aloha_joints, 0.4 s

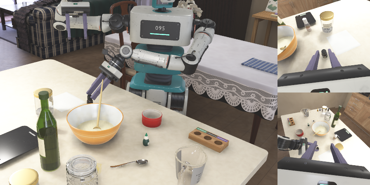R joints 31 86 18 122 -79 89 17, 416 -355 333, 67 24 -70, 34 -94 1, 60. L joints 70 -12 -80 80 -140 65 41, 469 -283 70, 44 -55 -71, -78 -62 0, 39. Torso joints 395. Base. Camera 1795 82 749, -89 -10 -44, -13 99 4
[1.222, -0.218, -1.400, 1.395, -2.445, 1.130, 0.723, 0.31, 0.533, 1.505, 0.321, 2.125, -1.371, 1.561, 0.294, 0.47, 0.395, 0.000, 0.000, 0.000]

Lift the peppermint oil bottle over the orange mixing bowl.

[1.209, -0.240, -1.411, 1.340, -2.454, 1.092, 0.708, 0.31, 0.533, 1.503, 0.322, 2.125, -1.371, 1.562, 0.294, 0.47, 0.395, 0.000, 0.000, 0.000]
